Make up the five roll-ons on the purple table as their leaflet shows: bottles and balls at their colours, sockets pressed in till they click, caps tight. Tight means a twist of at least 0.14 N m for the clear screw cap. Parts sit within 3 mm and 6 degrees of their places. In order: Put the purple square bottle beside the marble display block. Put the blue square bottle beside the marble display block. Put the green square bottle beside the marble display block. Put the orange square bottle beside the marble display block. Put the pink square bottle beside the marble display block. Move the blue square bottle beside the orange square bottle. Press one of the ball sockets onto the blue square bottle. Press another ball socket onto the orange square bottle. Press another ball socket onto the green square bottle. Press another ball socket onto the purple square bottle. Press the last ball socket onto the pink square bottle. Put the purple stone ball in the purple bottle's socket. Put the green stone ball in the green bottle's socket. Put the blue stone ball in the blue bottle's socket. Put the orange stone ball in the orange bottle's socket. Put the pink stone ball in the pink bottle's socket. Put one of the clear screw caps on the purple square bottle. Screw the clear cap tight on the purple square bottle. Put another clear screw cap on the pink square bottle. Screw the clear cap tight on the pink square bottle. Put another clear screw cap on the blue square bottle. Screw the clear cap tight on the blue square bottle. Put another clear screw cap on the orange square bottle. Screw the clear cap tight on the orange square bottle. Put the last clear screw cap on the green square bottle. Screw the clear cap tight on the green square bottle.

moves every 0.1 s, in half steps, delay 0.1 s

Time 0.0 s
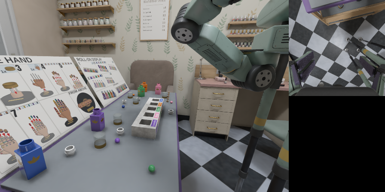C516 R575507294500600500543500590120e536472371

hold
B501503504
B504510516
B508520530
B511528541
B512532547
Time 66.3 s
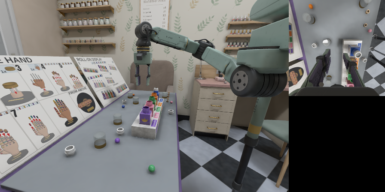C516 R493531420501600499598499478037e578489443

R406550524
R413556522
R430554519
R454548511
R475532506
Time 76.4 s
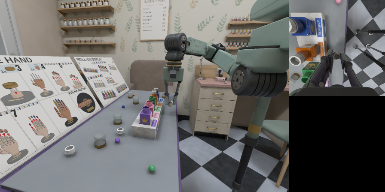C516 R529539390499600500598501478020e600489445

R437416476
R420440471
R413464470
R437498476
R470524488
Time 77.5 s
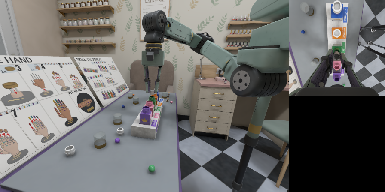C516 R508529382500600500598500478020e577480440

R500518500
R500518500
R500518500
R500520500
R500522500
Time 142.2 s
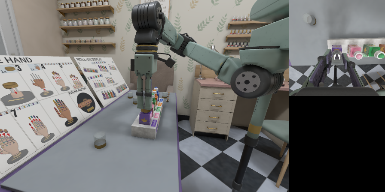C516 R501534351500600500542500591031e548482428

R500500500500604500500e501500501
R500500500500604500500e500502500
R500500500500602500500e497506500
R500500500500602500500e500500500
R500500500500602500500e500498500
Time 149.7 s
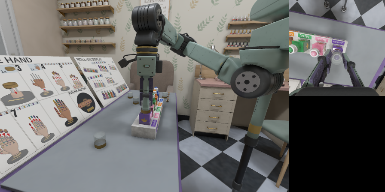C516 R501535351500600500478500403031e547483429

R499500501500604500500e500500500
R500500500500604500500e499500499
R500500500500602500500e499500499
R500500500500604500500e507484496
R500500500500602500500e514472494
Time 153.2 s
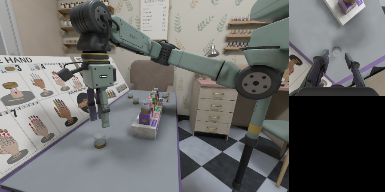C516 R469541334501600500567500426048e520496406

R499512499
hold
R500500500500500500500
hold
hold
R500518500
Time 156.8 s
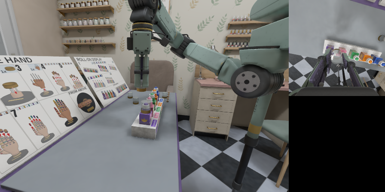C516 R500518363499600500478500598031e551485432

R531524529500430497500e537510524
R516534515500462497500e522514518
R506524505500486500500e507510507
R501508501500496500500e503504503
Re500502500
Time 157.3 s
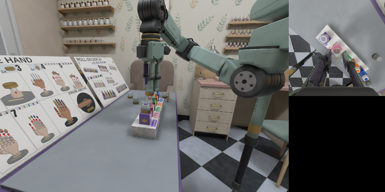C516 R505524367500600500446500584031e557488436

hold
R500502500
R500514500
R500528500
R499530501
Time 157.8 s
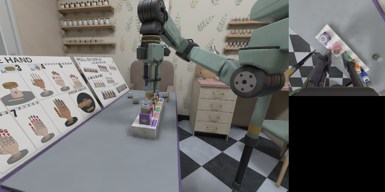C516 R505527367500600500445500584031e557490437

R500526500
R500522500
R500520500500508500500
R500512500500544500500
R500504500500584500500
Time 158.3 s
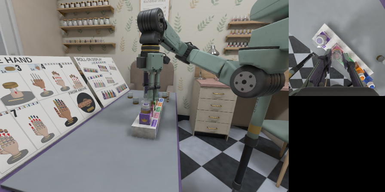C516 R505532367500600500458500591031e558491438

R500502500500604500500e527446492
R500502500500606500500
R500502500500606500500e513476495
R500502500500604500500e504494498
R500502500500606500500e500500500
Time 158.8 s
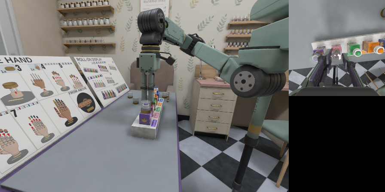C516 R505532367500600500544500590031e562482436

R500502500500606500500e499504501
R500502500500606500500e503496500
R500502500500606500500e499504501
R500502500500606500500e500502500
R500502500500604500500e500500500
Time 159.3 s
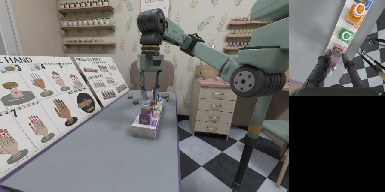C516 R505533367500600500599500510031e562482436

R500502500500604500500e499504501
R500502500500604500500e501496499
R500502500500606500500e497504500
R500502500500604500500e499500499
R500502500500606500500e499500499
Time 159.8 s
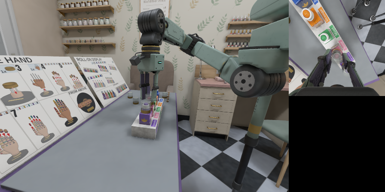C516 R505533367500600500562500422031e562482436

R500502500500604500500e499502499
R500502500500606500500e500496497
R499502501500604500500e497504500
R499502501500606500500e499500499
R499502501500606500500e499500499
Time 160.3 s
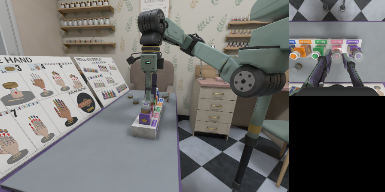C516 R505533367500600500468500405031e562482436

R500502500500606500500e497504500
R500502500500606500500e501496499
R500502500500606500500e499500499
R499502501500606500500e504490496
R499502501500604500500e507486496
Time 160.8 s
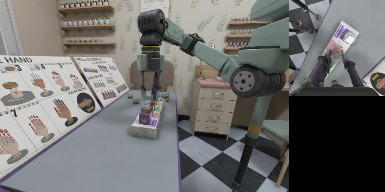C516 R505533367500600500403500476031e562482436

R500502500500598500500e506490497
R500502500500558500500
R500502500500522500500
hold
hold
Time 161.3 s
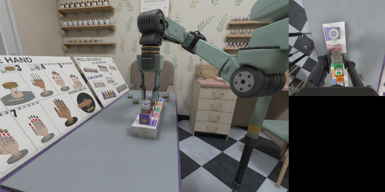C516 R505533367500600500406500533031e564479435

R500502500500454500510
R500502500500406500500e475550512
R500502500500390500500
R500500500500390500500
R500500500500392500500e487522502
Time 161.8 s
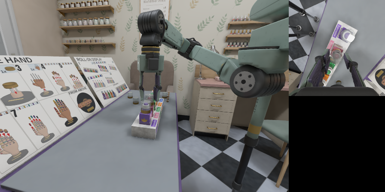C516 R505533367500600500409500458041e559490438

R499500499500392500500e494508500
R500500500500392500500e499500499
R500500500500390500500e501494499
R500500500500390500500e497502500
R501500499500392500500e497504500
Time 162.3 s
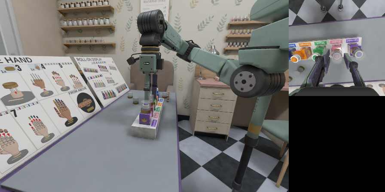C516 R504533367500600500479500402041e558490438

R500500500500390500500e497506500
R500500500500390500500e501500501
R500500500500392500500e501500501
R500500500500394500500e501500501
R500500500500390500500e503494500
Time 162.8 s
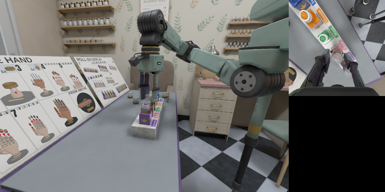C516 R505533367500600500573500432041e558491438

R500500500500388500500e501500501
R500500500500390500500e503496500
R500500500500390500500e497510503
R500500500500392500500e499504501
R500502500500392500500e500500500
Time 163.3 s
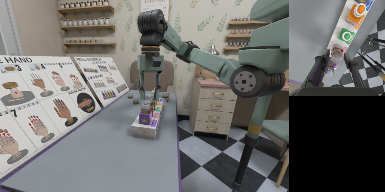C516 R505533367500600500595500530041e558491438

R500500500500390500500e503496500
R500500500500392500500e503494500
R500500500500390500500e500500500
R500500500500390500500e503496500
R500500500500390500500e496510502
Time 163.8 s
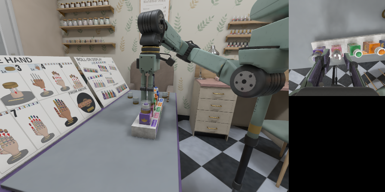C516 R505533367500600500513500599041e558491438

R500500500500396500460e500500500
R500500500500430500460e504490498
R500500500500476500460
R500500500500532500500
R500502500500580500500
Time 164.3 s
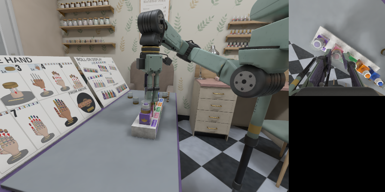C516 R505533367500600500465500594032e558490438

R500502500500600500500e525448491
R500502500500602500500e515466492
R500502500500602500500e507486496
R500502500500604500500e500502500
R500502500500602500500e499504501
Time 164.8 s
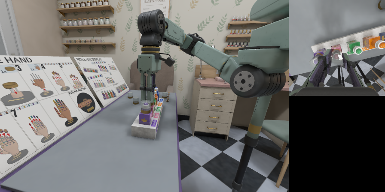C516 R505533367500600500564500577031e562482436

R500502500500602500500e497502500
R500502500500602500500e497506500
R500502500500602500500e500500500
R499500501500602500500e497504500
R500502500500602500500e499504501
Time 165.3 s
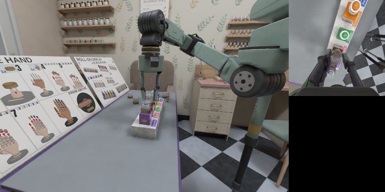C516 R505533367500600500600500500031e562482436

R500502500500602500500e500502500
R500502500500604500500e504492498
R499502501500604500500e501494499
R499502501500604500500e499502501
R499502501500602500500e500500500
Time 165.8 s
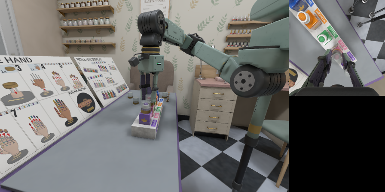C516 R505534367500600500549500413031e562482436

R500502500500604500500e497506500
R500502500500604500500e500502500
R499502501500602500500e500500500
R499502501500602500500e497504500
R499502501500604500500e500502500
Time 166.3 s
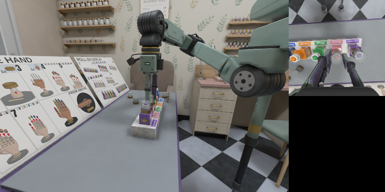C516 R505534367500600500463500407031e562482436

R499502501501602501500e497504500
R500502500501604501500e503492497
R499502501500604500500e501496499
R499502501500604500500e506490497
R499502501500604500500e511476491
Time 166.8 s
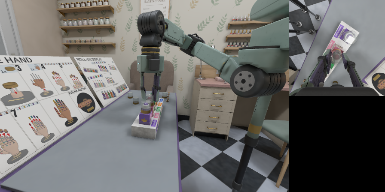C516 R505534367500600499402500479031e562482436

R500502500501596501500e507486496
R500502500501558501500
hold
hold
R499500501500500500500
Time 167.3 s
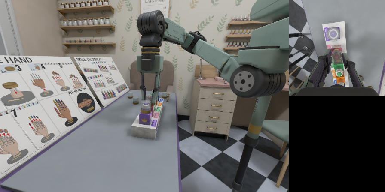C516 R505534367500600500406500534031e564479435

hold
hold
R500500500501452501510e486526506
R500500500501406501500
R500502500500390500500
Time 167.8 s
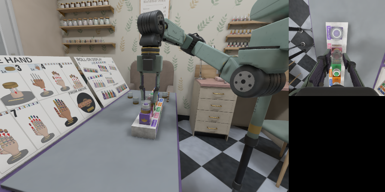C516 R505534367500600500400500500039e561484437

R500502500500392500500
R500500497500392500500e486524503
R501500499500392500500e494508500
R500500500501390501500e500500500
R500500500500390500500e501494499
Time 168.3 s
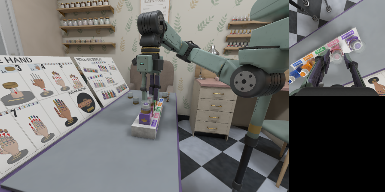C516 R505534367500600500450500414041e558491438

R500500500500392500500e500500500
R500500500500390500500e499504501
R500500500500390500500e496510502
R500500500500390500500e503496500
R500500500500390500500e503496500
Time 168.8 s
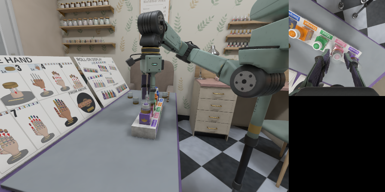C516 R505534367500600500540500408041e558492438

R500500500500392500500e500500500
R500500500500390500500e503496500
R500500500500390500500e500500500
R500500500500392500500e499504501
R500500500500392500500e497506500
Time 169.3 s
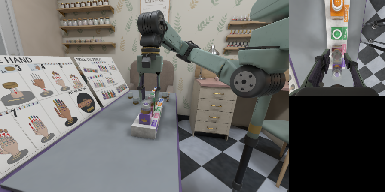C516 R505534367500600500599500488041e558491438

R500500500500390500500e503496500
R500500500500390500500e500500500
R500500500500392500500e500498500
R500500500500390500500e503494500
R500500500500392500500e500502500
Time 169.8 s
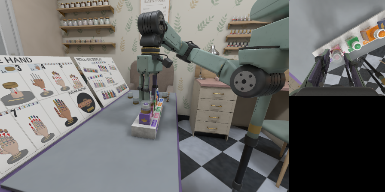C516 R505534367500600500561500580041e558491438

R500500500500390500500e497506500
R500500500500390500500e497506500
R500500500500398500460e503494500
R500500500500430500460e504488498
R500500500500476500460
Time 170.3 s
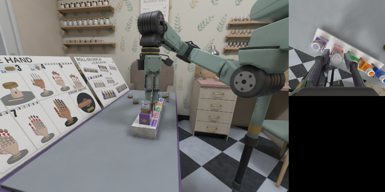C516 R505534367500600500467500594040e558491438

R500500500500534500462
R500500500500580500500
R500502500500598500500
R500500500500602500500e513476495
R500500500500602500500
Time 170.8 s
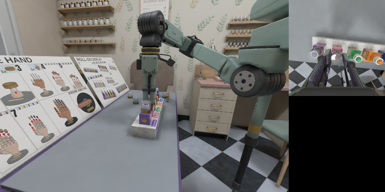C516 R505534367500600500520500598031e561484437

R500500500500600500500e503492497
R500502500500602500500e500502500
R500502500500602500500e497504500
R500500500500602500500e496506502
R500500500500604500500e500498500
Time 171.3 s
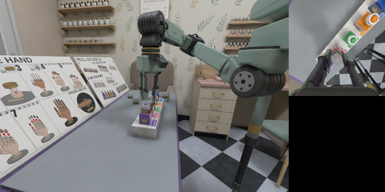C516 R505534367500600500596500529031e562483436

R500500500500602500500e499504501
R500500500500600500500e500502500
R500500500500600500500e500502500
R500500500500602500500e504492498
R500502500500602500500e503496500
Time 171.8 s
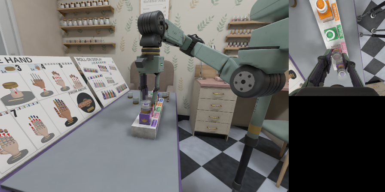C516 R505534367500600500583500445031e562483436

R500500500500602500500e499504501
R499500501500600500500e500500500
R499500501500600500500e499504501
R500500500500602500500e499502501
R500502500501602501500e499502501
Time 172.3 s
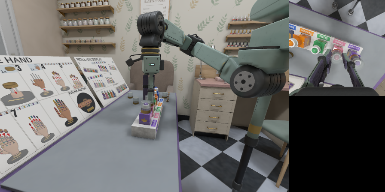C516 R505534367500600500501500400031e562483436

R500502500501604501500e499504501
R499500501500602500500e501498499
R499500501500602500500e501496499
R499500501501602501500e504492498
R500500500501602501500e500502500
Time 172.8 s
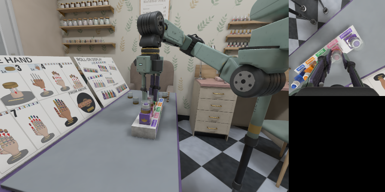C516 R505534367500600500417500444031e562483436

R499500501501604501500e504492498
R499500501500604500500
R500500500500596500500e510482495
R500500500500560500500e499506501
R499502499500524500500
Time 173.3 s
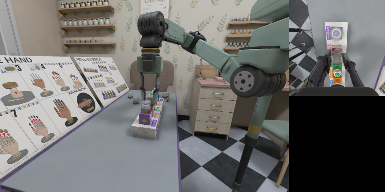C516 R505534367500600500405500532032e563480436

R499502501500506500500
hold
R500500500500502500510
hold
hold
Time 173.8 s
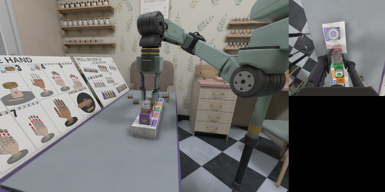C516 R505534367500600500406500534033e563480436

hold
R500498500500500500507
R500480500
R499460507500494500500
R490452534500466500500
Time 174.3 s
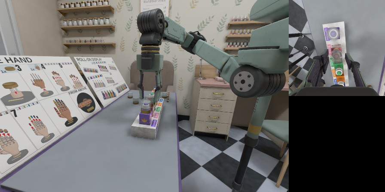C516 R505531367500600500406500534048e564479435

R479458563500436500500e505540521
R471478586500416500500
R466498597500402500500
R466512600501398501500
R467518599503398500500
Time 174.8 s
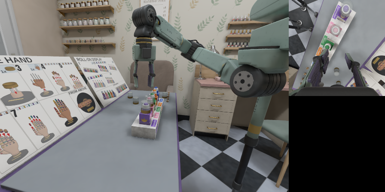C516 R498525387500600499406500465048e565490440

R469520597503402500500e516528512
R469522594501406501500e524506509
R470524590501410501500e526488505
R471526591501408501500e520484502
R470528593501406501500e517482500
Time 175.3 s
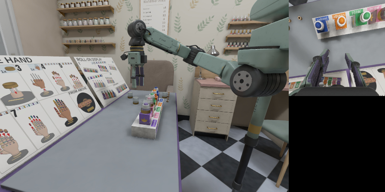C516 R490530413501600499469499405048e570496444

R469530594501404501500e507498501
R469530594501406501500e500502500
R469532594501406501500e493504499
R470534596501404501500
R470538593501406501500
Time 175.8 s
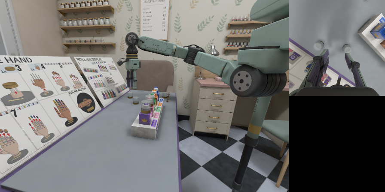C516 R482538439501600499556499417048e570495443

R474536577501422501500
R480528553503446503500
R488518530503468503500
R496508513
hold
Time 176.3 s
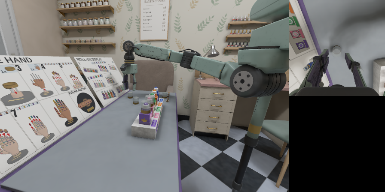C516 R477545454500600500591500458048e565501443

hold
R500520500
R500538500
R500542500
R500532500
